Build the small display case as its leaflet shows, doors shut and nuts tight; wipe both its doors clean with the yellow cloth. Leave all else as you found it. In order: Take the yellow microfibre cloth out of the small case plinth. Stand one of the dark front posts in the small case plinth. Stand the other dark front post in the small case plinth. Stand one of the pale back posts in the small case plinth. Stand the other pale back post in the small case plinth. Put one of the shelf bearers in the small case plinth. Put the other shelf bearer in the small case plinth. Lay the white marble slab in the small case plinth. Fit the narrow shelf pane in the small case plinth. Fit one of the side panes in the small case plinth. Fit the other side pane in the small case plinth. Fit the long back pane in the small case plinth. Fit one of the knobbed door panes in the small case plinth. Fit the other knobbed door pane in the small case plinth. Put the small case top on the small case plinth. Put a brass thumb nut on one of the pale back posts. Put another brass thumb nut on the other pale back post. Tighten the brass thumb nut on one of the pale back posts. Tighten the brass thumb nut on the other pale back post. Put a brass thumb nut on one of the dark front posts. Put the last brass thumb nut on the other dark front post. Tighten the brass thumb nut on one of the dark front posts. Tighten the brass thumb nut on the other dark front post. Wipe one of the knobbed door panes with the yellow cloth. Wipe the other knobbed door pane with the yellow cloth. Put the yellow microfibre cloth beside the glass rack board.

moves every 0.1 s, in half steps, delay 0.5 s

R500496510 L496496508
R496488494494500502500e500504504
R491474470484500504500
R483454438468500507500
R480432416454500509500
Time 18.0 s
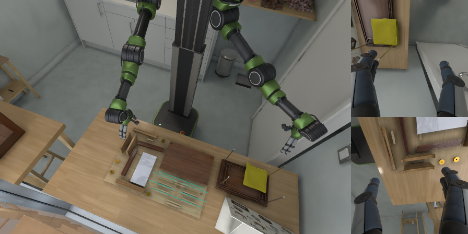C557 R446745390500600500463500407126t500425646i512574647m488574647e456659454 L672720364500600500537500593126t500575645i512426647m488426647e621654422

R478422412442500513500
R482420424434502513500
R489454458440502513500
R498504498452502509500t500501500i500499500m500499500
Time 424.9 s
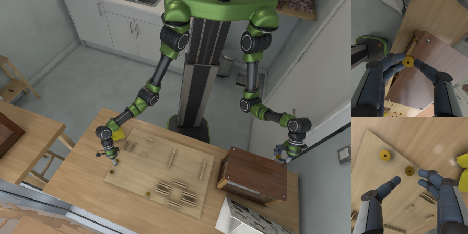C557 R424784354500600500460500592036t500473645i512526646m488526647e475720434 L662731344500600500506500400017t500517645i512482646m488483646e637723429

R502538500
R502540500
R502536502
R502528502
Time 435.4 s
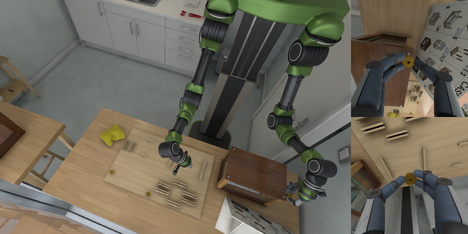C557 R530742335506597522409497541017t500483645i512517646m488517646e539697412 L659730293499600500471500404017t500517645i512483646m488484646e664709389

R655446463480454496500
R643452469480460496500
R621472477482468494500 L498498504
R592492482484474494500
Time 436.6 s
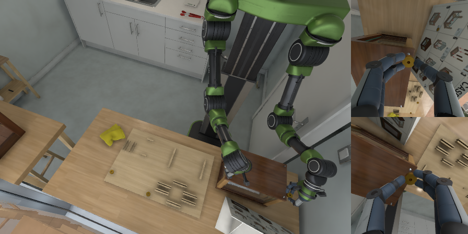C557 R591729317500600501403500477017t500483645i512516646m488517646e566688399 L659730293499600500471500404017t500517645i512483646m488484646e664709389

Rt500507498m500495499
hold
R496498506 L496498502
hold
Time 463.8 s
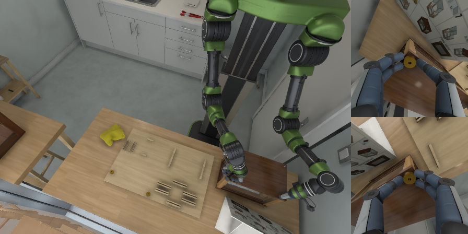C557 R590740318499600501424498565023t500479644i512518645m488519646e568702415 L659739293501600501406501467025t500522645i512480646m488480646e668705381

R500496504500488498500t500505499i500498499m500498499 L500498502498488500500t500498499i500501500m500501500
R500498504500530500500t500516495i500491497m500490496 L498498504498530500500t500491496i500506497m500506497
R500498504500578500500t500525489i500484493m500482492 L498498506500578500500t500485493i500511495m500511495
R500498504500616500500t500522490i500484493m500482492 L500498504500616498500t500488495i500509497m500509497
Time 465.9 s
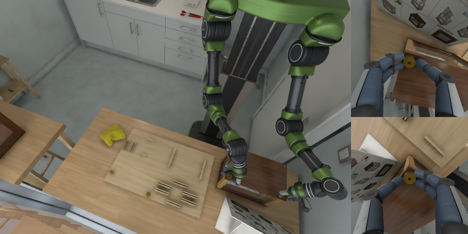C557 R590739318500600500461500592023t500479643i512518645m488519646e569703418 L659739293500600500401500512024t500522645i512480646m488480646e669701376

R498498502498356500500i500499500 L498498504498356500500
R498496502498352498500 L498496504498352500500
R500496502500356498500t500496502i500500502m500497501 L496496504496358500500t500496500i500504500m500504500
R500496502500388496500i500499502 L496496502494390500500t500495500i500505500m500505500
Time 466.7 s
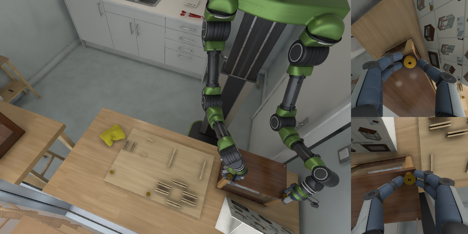C557 R590740318499600500404499530022t500479644i512517645m488519646e566697409 L659740294501600502427502432030t500524645i512477647m488477647e667708388

R500498502500600500500t500522490i500483493 L500498504502598500500t500482492i500515495m500514495
R498496504500630500500m500481492 L500498504500630500500t500481492i500515495m500513495
R498496504498644498500 L500496504500646500500t500480491i500515494m500513495
R498496504498648498500t500520491i500484494 L500496504500650502500i500514494
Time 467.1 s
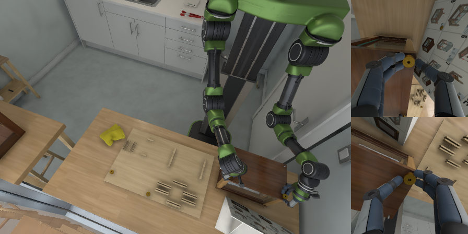C557 R590739318500600500402500480021t500479645i512517646m488517647e566690401 L659739293500600500468500405021t500520646i512482647m488482647e664711393

R500496504498644498500t500516494i500488496m500486495 L500496502500646502500t500485494i500510496m500509497
R500496504496612498500t500506499i500496499m500495499 L500496502500614502500t500495498i500503499m500503499
R500496504496572500500t500499500i500501500m500501500 L500496502500574502500t500501500i500499500m500499500
R500496504498528500500t500498500i500502500m500502500 L500496502500532502500t500502500i500498500m500498500
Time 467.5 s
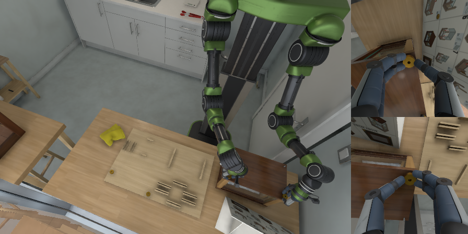C557 R590740318499600501403499523015t500482643i512514645m488515646e566696407 L659740293501600501433501426016t500518644i512485646m488485645e666709389

R500498502500494500500t500498499i500503499m500503499 L500496502500496502500t500503500i500497500m500497500
R500498504500446502500 L500498502500446500500
R498500504500402502500 L500498504500402500500
R498498504500370500500t500501500 L498498504500370500500
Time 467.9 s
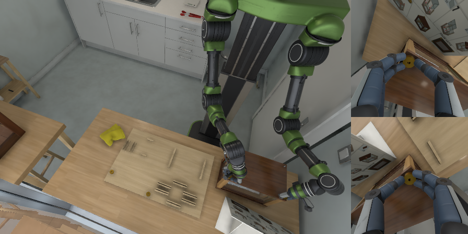C557 R590740318500600501447499585016t500482644i512515646m488515646e568703416 L659740293501600500400501495016t500518644i512484646m488484646e668703379

R498498502498356498500t500502500 L498496504498356502500
R498496500498350498500 L498496504498352502500
R500496500500356496500t500496502i500500502m500498501 L498496502496358502500t500499501i500503501m500502501
R500496502500388496500i500499502m500497501 L496496502496390500500t500502501m500503501
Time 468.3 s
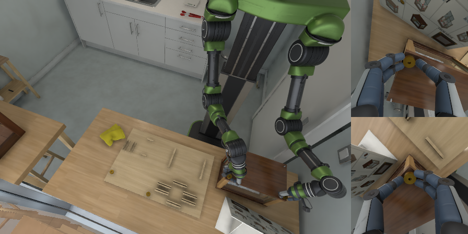C557 R590739318500600500450500587022t500479644i512518645m488518646e568703417 L659739293501600500400501500023t500521644i512481646m488482646e669702378

R502496502500428496500i500498501 L496496502496430500500i500504501m500503501
R502496504500470498500t500503500i500499500m500499500 L496496502496472500500t500493498i500505498m500504498
R500498504500506500500t500513496i500493497m500492497 L498498504498506500500t500483494i500511495m500512495
R500498504500554500500t500522491i500486494m500485493 L498498504500554500500t500475489i500518492m500518492
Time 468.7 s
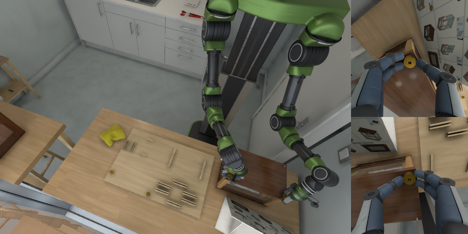C557 R590740318499600500405499530022t500479644i512518645m488519646e566697409 L659739294501600501427501432024t500522644i512481646m488481646e667708388

R498498502500600500500t500524488i500481492m500480491 L498498504502598498500t500479491
R498498504500630500500t500516493i500487495m500485494 L500498504500630498500t500485494i500513495m500511496
R498496504500644500500t500514494i500490496m500487495 L500496504500644500500t500485494m500511496
R500496506498650498500t500517493i500488495m500485494 L500496502500650502500t500483493i500515494m500513495
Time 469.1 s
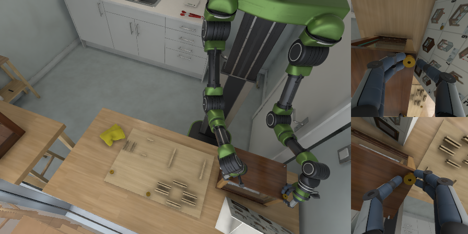C557 R590739318500600500402500480024t500476646i512517646m488517647e566690401 L659739293500600500468500405021t500522645i512484647m488483647e664711393

R500496504498644498500t500514494i500490496m500488495 L500496502500646502500t500486494i500512495m500511496
R500496504496612498500t500505499i500497499m500496499 L500496502500614504500t500495499i500504499m500504499
R502496504496574498500t500499500i500501500m500501500 L500496502500574504500t500501500i500499500m500499500
R502496504t500498500i500502500m500502500 L500496502502538502500t500502500i500498500m500498500
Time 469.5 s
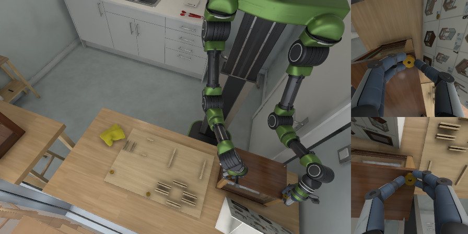C557 R590740317499600500403499522015t500482643i512514645m488515646e566696407 L659740293501600501432501426015t500518644i512485646m488485645e666709389

R502496504498516500500t500498500i500502500m500503500 Lt500503500i500497500m500498500
hold
R498498502 L498498502500502500500
Rt500501500 Lt500499500
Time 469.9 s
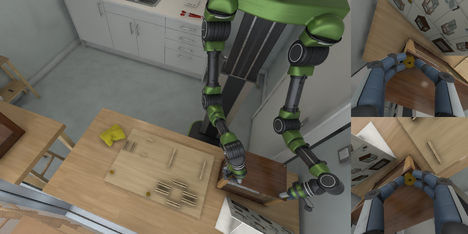C557 R590740318500600501446499584016t500482644i512515645m488515646e568702416 L659740293501600499400501495016t500518644i512485646m488485646e669703379

Rt500502500 Lt500499500i500497500m500497500
R498498504500496500500 L500498504500496500500
R498498504500488500500i500499499 L500498504500488500500t500501500i500497500m500497500
R498500504500462500500t500501499 L500498504500460500500t500502501m500498500
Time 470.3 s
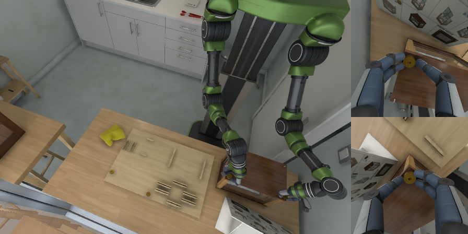C557 R590739318501600500460501592022t500479644i512518646m488518646e569703418 L659739293500600500401500512022t500522644i512482646m488482646e669701376

R498500504500420502500 L500498504500420500500
R498500504500384502500 L500498504498384500500i500499500m500499500
R500498502500362500500 L498496504498362500500m500499500
R498496502500352498500t500502499 L496496504498354500500t500501500
R500496500500350498500 L496496504498350500500
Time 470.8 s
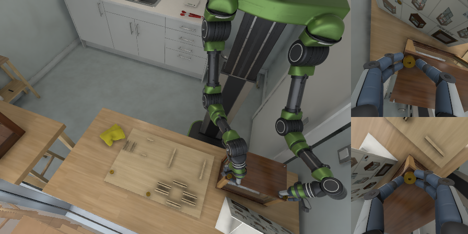C557 R590739318500600500459501591021t500480644i512518645m488519646e569703418 L659739293500600500401500510025t500521644i512479646m488480646e669701376

R500496502500370496500t500497502i500503502 L496496502496372500500t500496500i500504500m500504500
R500496502500408496500t500506499i500496500m500493498 L496496500494408500500t500496500
Rt500517494i500487496m500485495 Li500504500
R500496504500486498500t500525488i500480492m500479492 L498498502498488500500t500502500i500504500m500504500
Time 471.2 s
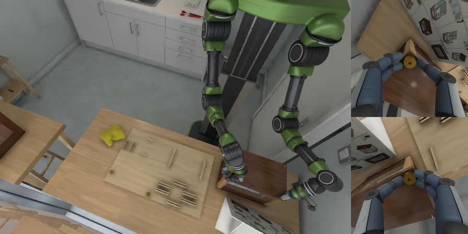C557 R590740318499600500418499558022t500480643i512518645m488519646e567700413 L659740293501600501409501458028t500523645i512478646m488478646e668706384

R498496502500530500500i500483493 L500498504500530500500t500498500i500502500m500501500
R498496502500578500500t500521491i500484494m500482493 L500498504502578500500t500487495i500509497m500509497
R498496502500618500500t500515494i500489496m500487495 L500498504500616500500t500476490i500516493m500516494
R498496502500640500500t500516494i500488496m500486495 L500498504500638500500t500475487i500519492m500518492
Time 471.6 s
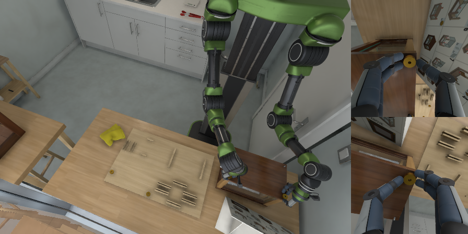C557 R590740318500600500401499488022t500479644i512518646m488518646e566691402 L659739293500600501461501408024t500521645i512480646m488480646e665710392

R498496504498648498500t500519492i500486495m500484494 L500496504500648500500t500477489i500516494m500515494
R500496504498650498500t500522490i500484494m500482493 L500496502500652502500
R500496504496630498500t500512496i500492497m500491497 L500494502500632502500t500488496i500508497m500508497
R500496502496592500500t500501500i500501500m500501500 L500494502500594504500t500501500i500501500m500501500
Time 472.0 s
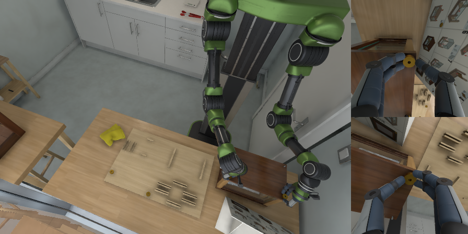C557 R590740318500600500400500495015t500483643i512515645m488515645e566692403 L659739293500600500454500411019t500519645i512483646m488484646e665710392

R500496502496550500500t500499500i500502500m500502500 Lt500502500i500499500m500499500
R500496502498514500500t500498500i500503500m500503500 L500496502500514502500t500502500i500497500m500498500
R500498504498472500500 L500498502500472500500t500502500m500498500
R500498504500422500500 L500498502500424500500
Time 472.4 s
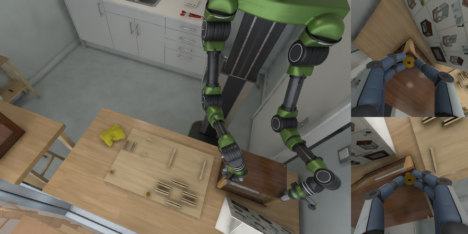C557 R590740318500600501426499568015t500482644i512514645m488514645e567701414 L659740294502600500405502469015t500517644i512485645m488486645e668706383

R498500504500384502500 L500498502500384500500
R498498502500362500500t500501499 L498498504498362500500
R498498502500354498500 L498498504498354500500
R500496500498350498500t500502500 L498496504498350500500
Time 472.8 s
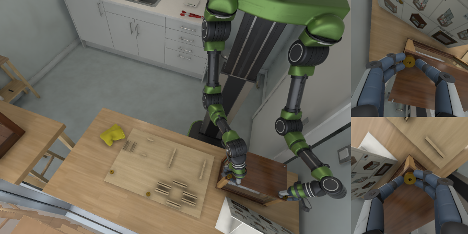C557 R590740318500600500458500591021t500480644i512517646m488517646e569703417 L659739294500600500400500508020t500520644i512483646m488483646e669702377

R500496502498370496500t500497502i500502501 L496496502496372502500t500502501i500503501m500502501
R500496502500406496500t500504500i500496500m500496499 L496496500496408502500
Rt500514495i500488496m500488496 L496496502496452500500i500499501m500499501
R500496502500488498500t500525489i500480492m500480492 L498496502498488500500t500492498i500504498m500504498
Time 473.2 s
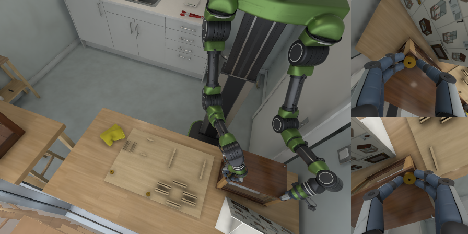C557 R590740318499600501418498558022t500479644i512518646m488518646e567700413 L659740293501600501409501458023t500522644i512481646m488482646e668706384

R500496504500530500500t500519491i500484493m500483493 L498498504500530498500t500483494i500511495m500512495
R498496504500578500500t500519492i500484494m500483494 L498498504500578498500t500475489i500519492m500519492
R498496504500618500500m500482493 L500498504500616498500m500518492
R498496504500640500500 L500496504500638500500t500478490i500518493m500518493
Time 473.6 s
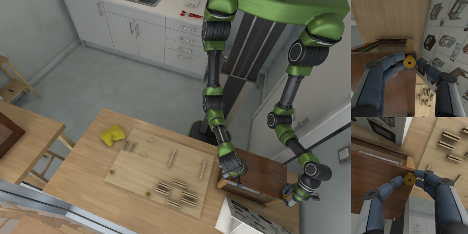C557 R590740318500600499401500488022t500479645i512518646m488518646e566692402 L659740293500600501461501408023t500523645i512483646m488483646e665710392

R500496504498648498500t500521490i500484493m500481492 L500496504500648502500
R500496504498650498500t500521491i500485494m500483493 L500496504500652502500
R500496504496628498500t500511496i500492497m500491497 L500496504500632504500t500489496i500508497m500509497
R502496504496592498500t500499500i500499500m500500501 L500494502500594504500t500501500i500500499m500500499
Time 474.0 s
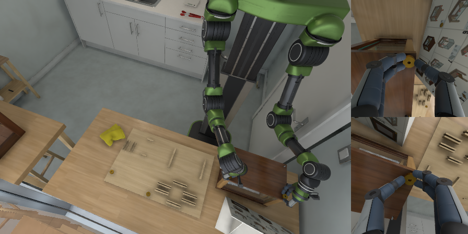C557 R590740318500600500400500495015t500482643i512515645m488515645e566692403 L659740293501600500454501411016t500518643i512485645m488485645e665710392

R502496504496554500500t500498500i500501500m500501500 L500494502502554502500t500502500i500499500m500499500
Rt500498500i500502500m500503500 L498496502t500502500i500498500m500498500
Rt500498500i500502500 Lt500501500i500498500m500498500
hold
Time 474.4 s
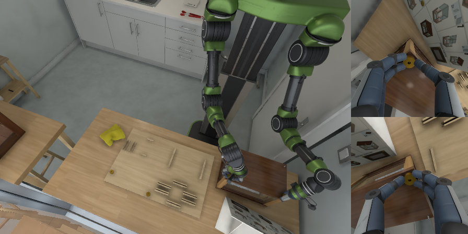C557 R590740318500600501427499568015t500482644i512514645m488514645e567701414 L659740293502600500405502470015t500518643i512486645m488486645e668706383

Rt500500499i500501499
Rt500502500
R498498504500498500500
R498498504500492500500t500501500 L500498504500492500500
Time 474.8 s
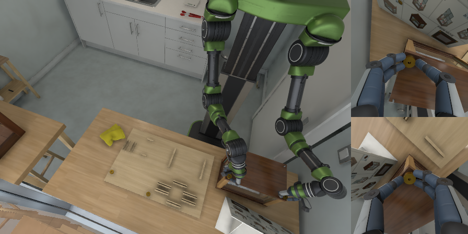C557 R590739318501600500460500592020t500479644i512517646m488517646e569703418 L659739293500600500401500511020t500521644i512483646m488484646e669701376

R498498502500478500500 L500498504500478500500
R498500502500440500500 L500498504498440500500
R498500504500400500500 L500498504498400500500
R498498504500370500500 L498498504498370500500
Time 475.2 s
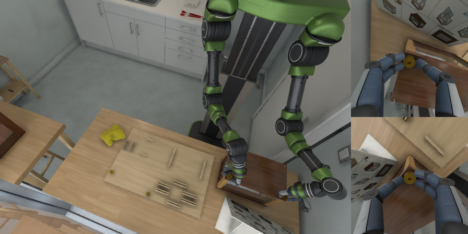C557 R590740318500600500461500592022t500479644i512518645m488518646e569703418 L659739293500600500401500512022t500521644i512482646m488482646e669701376

R498496502500356500500 L498498504498356500500
R498496500500352498500t500501500 L498496504498352502500
R500496500500356496500t500496502i500499502m500497501 L498496502496358502500t500499501i500502501m500502501
R500496502500388496500i500498502 L496496502496390502500i500501500m500501500
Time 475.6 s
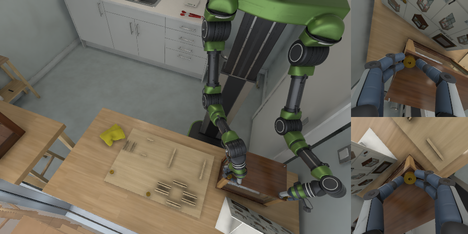C557 R590740318500600500444500583022t500480644i512519645m488518646e569703417 L659740293501600500400501493022t500521644i512482646m488482646e669702378

R502496502500428496500t500497501i500497501m500498500 L496496502496430500500t500491497i500507498m500507498
R500496504500472498500t500504499i500498499m500497499 L498496502498472500500t500480492i500516494m500516494
R500496502500506500500t500513496i500493497m500491497 L498498504498506500500t500475488i500520492m500521491
R500498502500554500500t500521492i500486494m500484494 L498498504500554500500
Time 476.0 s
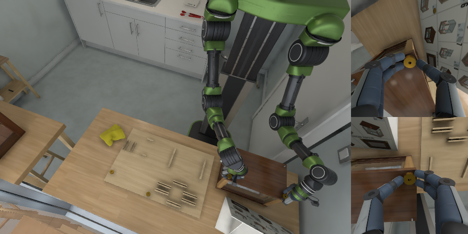C557 R590740318498600500402498520022t500479644i512519645m488518646e566697409 L659740294501600501434502425023t500522644i512482646m488482646e667708388

R500498502500598500500t500520491i500485493m500483492 L500498504500598498500
R498498504500630500500t500513495i500491496m500487494 L500496504500630498500t500478490m500518493
R498496504498644500500t500511496i500493497m500488495 L500496504500644500500t500479490i500517493
R500496504498650498500 L500496502500650502500t500479491m500517493
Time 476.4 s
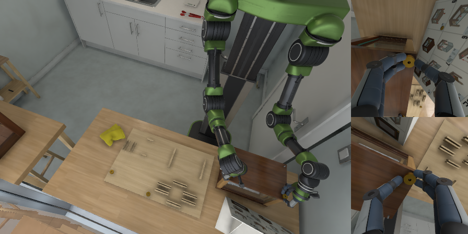C557 R590740318500600500402500481021t500478645i512517646m488516647e566690401 L659740293500600500468500405016t500518644i512485645m488485646e664711393

R500496504496644498500t500511496m500490496 L500496502500646502500t500484493i500513495m500513495
R502496504496612498500t500504499i500498499m500497499 L500496502500614504500t500494498i500504498m500505498
R502496504496572500500t500499500i500501500m500501500 L500496502500574504500t500501500i500499500m500499500
R502496504498528500500t500498500i500502500m500502500 L500496502502530502500t500502500i500498500m500498500
